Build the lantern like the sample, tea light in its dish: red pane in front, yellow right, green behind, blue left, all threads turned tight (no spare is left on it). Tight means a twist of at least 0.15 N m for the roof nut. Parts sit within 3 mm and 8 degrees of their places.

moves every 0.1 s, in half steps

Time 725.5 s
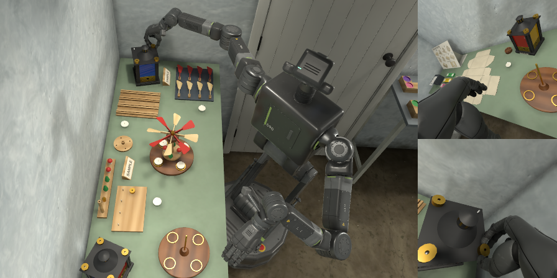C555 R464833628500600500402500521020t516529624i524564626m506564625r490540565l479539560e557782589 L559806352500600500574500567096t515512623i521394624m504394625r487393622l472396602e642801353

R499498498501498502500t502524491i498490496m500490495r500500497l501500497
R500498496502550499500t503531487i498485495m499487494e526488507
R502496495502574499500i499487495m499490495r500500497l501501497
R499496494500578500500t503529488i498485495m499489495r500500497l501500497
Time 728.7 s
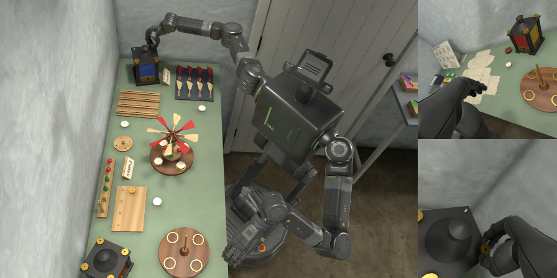C555 R464834627500600500427500568015t514532624i524563625m505562624r490540561l479540556e559777590 L559807352500600500574500567096t515512623i521394624m504394625r487393622l472396602e642801354

R498496496500608500500t504521493i498487496m501493498l501501498
R498498496500614500500t503519494i498488496m500494498r500501497l501501498
R498498496500616500500t502515495i498491497m500495498r500500498l500500498
R498498496500610500500t501507498i499496499m500498499r500500499l500499500
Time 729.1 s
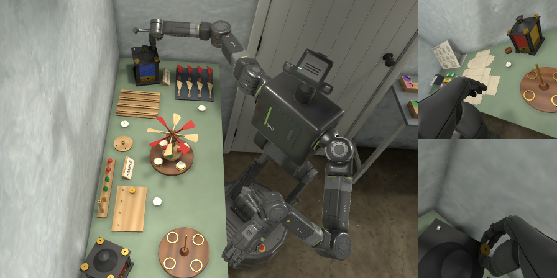C555 R464834627500600500484500599016t514531624i524562625m506562624r490541558l479541553e543774586 L559806352500600500574500567096t515512623i521394624m504394625r487393622l472396602e642801353

R498500496501598497500t501500500i500501500m500501500r500500501l500499501
R498498496499574498500t501499500m500501500r500500502
R500496496499514498500t501499500i500502500m500502500l500500501
R500498496498454501500t501498500i500502500m500502500e557518534
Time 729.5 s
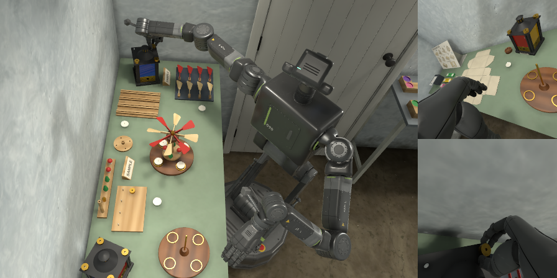C555 R464834627500600500542499591020t514529624i524564625m506564624r490540559l478540554e528772577 L559806352500600500574500567096t515512623i521394624m504394625r487393622l472396602e642801354

R504496498498416501500t501497500i500504500m500502500
R504496498499398503500m500502500
R504496498501386502500i500502500
R504496498500384500500t500498500r500500502l501500502
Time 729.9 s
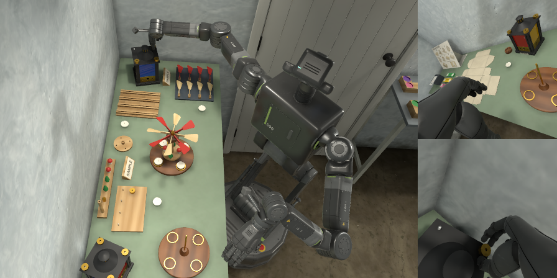C555 R464834627500600500484500599026t515527624i525568625m506567624r490540560l478540554e548776588 L559806353500600500574500567096t515512623i521394624m504394625r487393622l472396602e642801354

R502496499500390500500l501499502e570516519
R502498499501400502500i499500500m500501501r500499503l501499503
R500498500499412503500r500499503
R500498500498420501500r500500502l500500502
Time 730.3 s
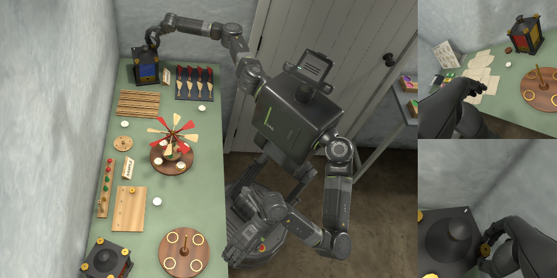C555 R464834627500600501422500562028t515525624i524568625m506568625r490540562l479539557e559779590 L559806352500600500574500567096t515512623i521394624m504394625r487393622l472396602e642801354

R499498498500422500500t500504500i500495500m500496500r500501503l500500502
R499498498501422502500m500495500
R499496498501432502500i500495500m500495500
R501496497501460502500t500503500i500497500m500497500
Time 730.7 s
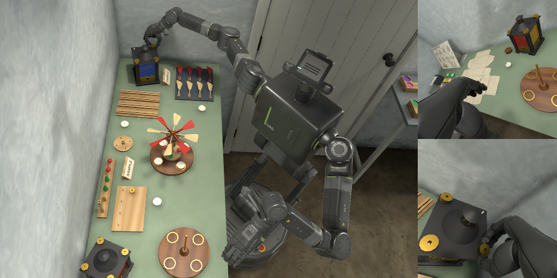C555 R464834628500600500401500514021t515528624i524564626m506564625r490540566l479539559e555783588 L559806353500600500574500567096t515512623i521394624m504394625r487393622l472396602e642801354

hold
Rt501514496i499493497m500494497r500500498l500501499
Rt502523492i498488496m500489495r500500497l501500497
Ri498488496
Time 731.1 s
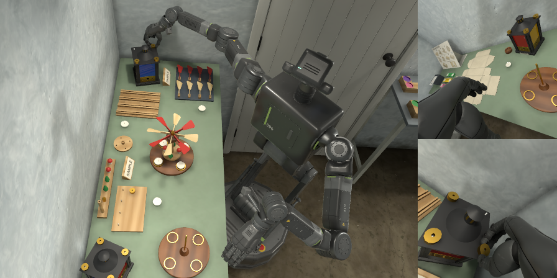C555 R464834628499600500400499503016t515531624i524562625m506562625r490540564l479539558e554783588 L559806352500600500574500567096t515512623i521394624m504394625r487393622l472396602e642801354

Rt502522492i498488496m500489495r500500497l501501497
R499496498500510500500t502521493r500500497l501500497
R498496496500538500500t501520493m499490496
R500496496500564500500t501519494i498490497r500500497l500500498e533482513
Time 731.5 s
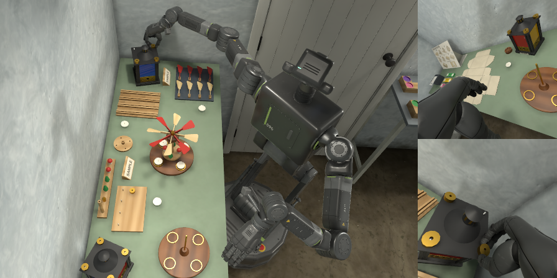C555 R464834628500600500401500513016t515531624i524561625m506561624r491540561l480539554e556783589 L559806352500600500574500567096t515512623i521394624m504394625r487393622l472396602e642801354

R500496496502576499500t502518494i498491497m499492497l500500498
R500498496500580500500t502515495i498492497m500492497r499501497l500501498e512478505
R500498496500584500500t503514496i498492498m501493498
R498498496498592501500t502513497i499493498m501494498l500501499e469490496
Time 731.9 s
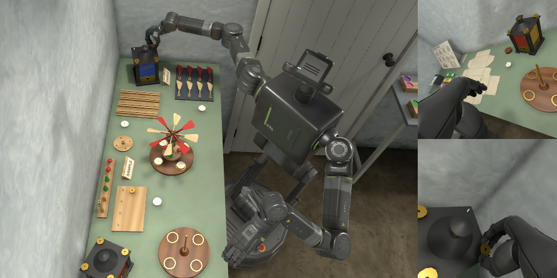C555 R464834627500600500422500562016t514531624i524562625m506562625r490541558l479540552e559778590 L559806353500600500574500567096t515512623i521394624m504394625r487393622l472396602e642801353

R498498496500602500500t503512497r500501499l500501499
R498498496500612500500t502511497r500501499
R498498496500618500500t503510497i498494498m499495498r500501499l500501499
R497498495499614498500t502506499i499497499m500497499
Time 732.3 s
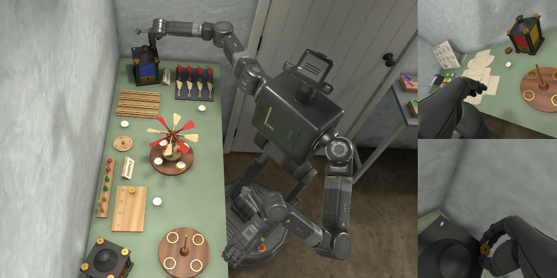C555 R464834628499600500484500599016t514530624i524561625m506562625r490542557l478541551e546775587 L559806352500600500574500567096t515512623i521394624m504394625r487393622l472396602e642801354

R497498495499604498500t501501500i500499500m500499500l500500501
R499500494499592498500t500499500i500501500m501501500r500499501l500499501
R500498496499546498500t501499500i500502500m500501500
R502494495500482500500t501498500i500502500m500502500e525512514
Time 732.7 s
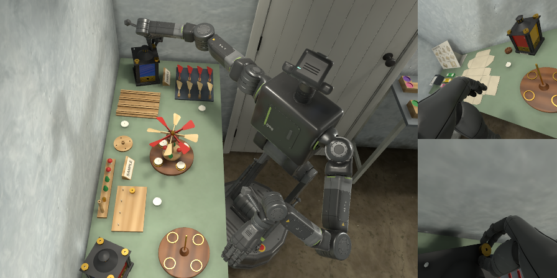C555 R464834627500600500541500591020t513529624i525564626m507565626r490541557l478541552e527772577 L559806352500600500574500567096t515512623i521394624m504394625r487393622l472396602e642801354

R504496496500432500500t501497500i500502500m500501500
R505494497498406501500t500497500i500504500m500503499
R504494498500392500500m500503499
R502496499500384500500i500502500
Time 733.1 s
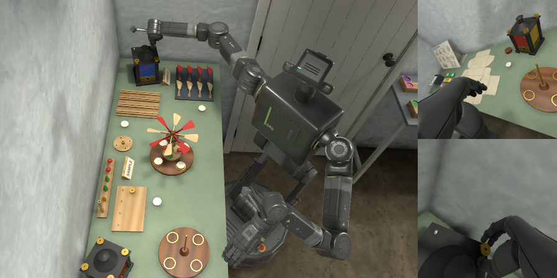C555 R464834627501600500484500599027t514526624i525567626m506568625r490541557l478540552e546776587 L559806352500600500574500567096t515512623i521394624m504394625r487393622l472396602e642801353

R499498498500386500500t501499500i500501500r500500502l500500502e585518522
R499498498498396501500i499501500r500499506l501499503
R499498498499406503500t501502500i499498500m500499500r500499508l501499507
R500498500499416503500t500505500i499494500m500496500l501499506
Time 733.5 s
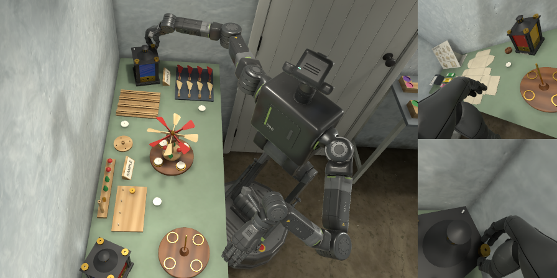C555 R464834627501600500422500562028t515526624i524568626m506569625r490540563l479539555e559779590 L559806353500600500574500567096t515512623i521394624m504394625r487393622l472396602e642801353

R502498499499422503500
R501498497500424500500t500504500m500496500
R499498498500426500500t500502499m500499500
R498498496500468500500t501514496i499491497m500495498r500501498l500500499
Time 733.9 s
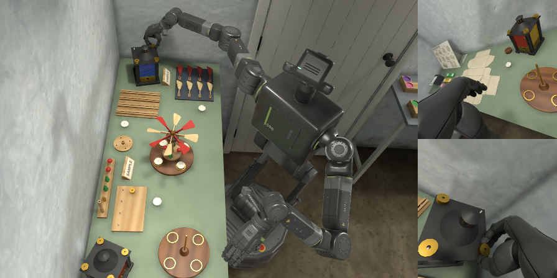C555 R464834628500600500401500514020t515529624i524564626m506564625r490540566l479539559e556783589 L559806353500600500574500567096t515512623i521394624m504394625r487393622l472396602e642801353

R501498497501526502500t503525491i498485495m499490496r500500497l500500497
R503496496502566499500t503529488i498485494m499488495l501500497e532478511
R501496497502578499500t504528489i497485495r500500497
R498496496502580499500t505525491m500490496r500500497l501501498e501482502
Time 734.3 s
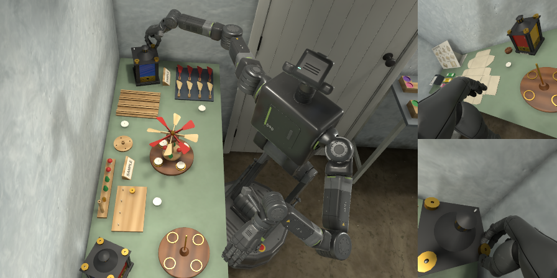C555 R465834627500600500410500544015t513532623i524562625m506562624r490540563l479539557e559780590 L559806352500600500574500567096t515512623i521394624m504394625r487393622l472396602e642801353

R498496496500586500500t505523492i497486496m500491497l500500498
R498496496500598500500t505519493i498488496m500492497r500500497l500500498
R498498496500610500500t506516495i498490497m500494498l500500498e438486484
R498498496500616500500t507511497i498493497m500496498r500501497l500501498
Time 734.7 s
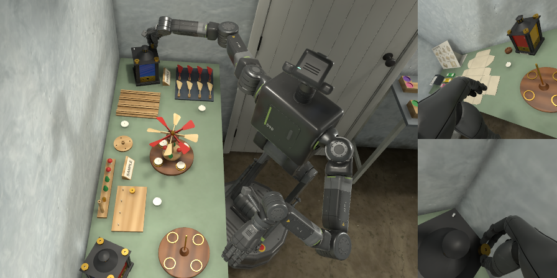C555 R464834627500600500447500585015t511532623i524562626m506563624r490540560l479539554e553777589 L559806353500600500574500567096t515512623i521394624m504394625r487393622l472396602e642801353

R498498496500618500500t507508498i499495498m500497499
R498498496500608500500t504504499i500498499m500499499r499500500
R497498495500598500500t501500500i500501500m499500500r500499502l500499501
R497498495499574498500t502499500i500501500m500501500
